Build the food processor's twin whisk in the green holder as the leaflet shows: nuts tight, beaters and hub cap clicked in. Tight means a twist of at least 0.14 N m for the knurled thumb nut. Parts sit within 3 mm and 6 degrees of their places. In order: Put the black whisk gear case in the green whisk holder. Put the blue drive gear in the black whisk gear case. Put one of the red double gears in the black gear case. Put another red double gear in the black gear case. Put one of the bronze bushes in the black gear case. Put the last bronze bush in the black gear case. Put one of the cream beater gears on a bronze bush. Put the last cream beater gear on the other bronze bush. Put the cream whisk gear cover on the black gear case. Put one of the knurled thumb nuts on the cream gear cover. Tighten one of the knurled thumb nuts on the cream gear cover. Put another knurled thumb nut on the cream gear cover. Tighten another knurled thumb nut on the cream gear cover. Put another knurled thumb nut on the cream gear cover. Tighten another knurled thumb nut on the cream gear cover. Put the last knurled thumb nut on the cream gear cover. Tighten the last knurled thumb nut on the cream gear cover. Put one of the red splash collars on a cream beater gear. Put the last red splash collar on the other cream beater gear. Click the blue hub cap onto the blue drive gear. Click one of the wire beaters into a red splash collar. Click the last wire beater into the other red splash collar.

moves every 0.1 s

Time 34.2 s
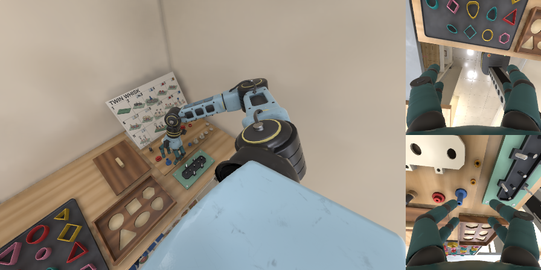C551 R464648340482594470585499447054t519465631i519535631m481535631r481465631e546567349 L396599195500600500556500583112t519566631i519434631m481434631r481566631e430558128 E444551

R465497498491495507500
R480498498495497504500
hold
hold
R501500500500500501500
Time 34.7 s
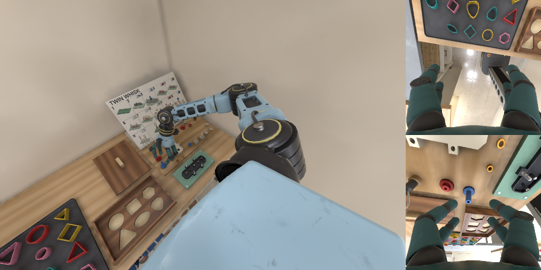C551 R456648339479591463587499450054t519465631i519535631m481535631r481465631e539571349 L396599195500600500556500583112t519566631i519434631m481434631r481566631e430558128 E444551

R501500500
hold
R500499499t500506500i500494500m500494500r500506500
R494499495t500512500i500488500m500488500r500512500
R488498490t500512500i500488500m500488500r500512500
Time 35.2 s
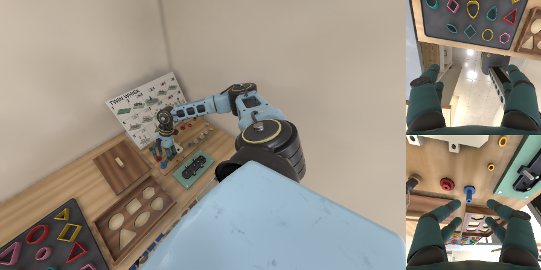C551 R455648338479591463587500450038t519474631i519528631m481528631r481472631e538571349 L396599195500600500556500583112t519566631i519434631m481434631r481566631e430558128 E444551

R485499487t500501500i500495500m500495500r500505500
R485501488t500508498i500487497m500487497r500513497
R490502492501501501500t500504500i500495500m500496500r500504500
Rt500509497i500487496m500488496r500513496
Rt500518493i500474488m500474488r500526488
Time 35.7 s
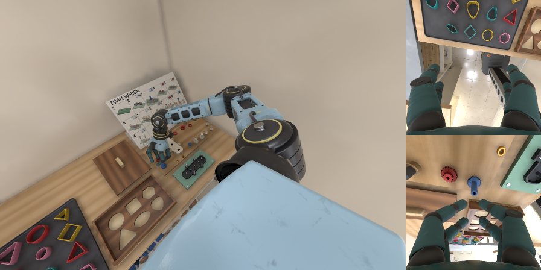C551 R450648335478591464586500449019t519482630i519517630m481518630r481483630e534573349 L396599195500600500556500583112t519566631i519434631m481434631r481566631e431558128 E444551

R502499499500500500500t500503500i500495499m500495499r500505499
Rt500493503i500511504m500510504r500489504
Rt500489504
Rt500494502
hold
